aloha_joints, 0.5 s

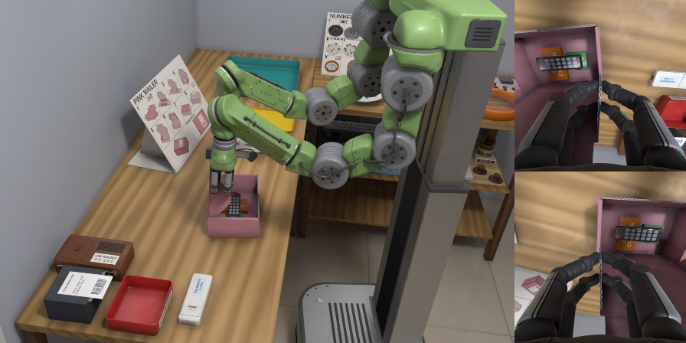R joints -12 0 45 74 109 160 26, 514 -111 175, 4 0 -100, -9 100 -1, 0, tips 18 -6 146, 18 7 146, -18 7 146, -18 -6 145. L joints -12 0 47 73 109 159 27, 513 107 176, 4 0 -100, 9 100 1, 0, tips 18 6 146, 18 -7 146, -18 -8 146, -18 4 146. Torso joints 763. Base. Camera 434 1310 1070, -1 -82 -57, -100 0 3
[-0.213, -0.008, 0.813, 1.280, 1.910, 2.777, 0.471, 0.00, 0.018, 0.006, 0.146, 0.018, -0.007, 0.146, -0.018, -0.008, 0.146, -0.018, 0.004, 0.146, -0.206, 0.001, 0.791, 1.295, 1.900, 2.787, 0.455, 0.00, 0.018, -0.006, 0.146, 0.018, 0.007, 0.146, -0.018, 0.007, 0.146, -0.018, -0.006, 0.145, 0.763, 0.000, 0.000, 0.000]

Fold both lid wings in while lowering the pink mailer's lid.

[-0.301, -0.119, 0.466, 1.829, 2.133, 2.394, 1.045, 0.00, 0.018, -0.017, 0.132, 0.018, 0.026, 0.125, -0.018, 0.024, 0.125, -0.018, -0.030, 0.124, -0.285, -0.107, 0.435, 1.851, 2.143, 2.391, 1.031, 0.00, 0.018, 0.018, 0.132, 0.018, -0.026, 0.124, -0.018, -0.025, 0.125, -0.018, 0.025, 0.126, 0.763, 0.000, 0.000, 0.000]
